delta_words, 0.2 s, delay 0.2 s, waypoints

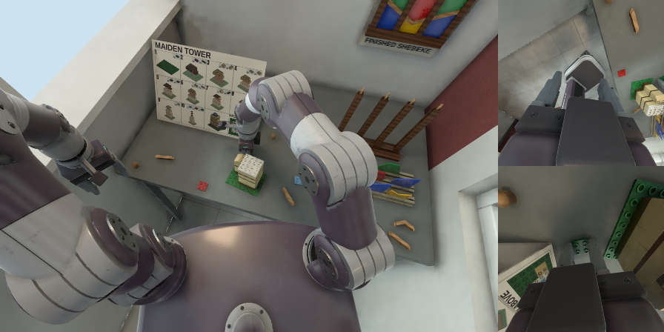R -6 767 472, -1 100 0, -10 0 -100, 30. L -363 556 255, 0 100 0, 79 0 62, 71. Base. Camera 784, 0 88 47, 100 0 0

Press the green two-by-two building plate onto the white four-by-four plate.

R up 13 tipaway 0 close 30 L tipaway 0 B500500500
